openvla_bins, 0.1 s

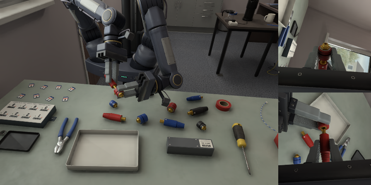R -98 -45 677, -2 100 -6, -61 -6 -79, 20. L -66 -2 653, -88 20 -43, 20 -67 -71, 27. Camera 534, 1 -82 -58

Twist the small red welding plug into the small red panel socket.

129 129 127 128 128 128 1 128 128 128 128 128 128 0
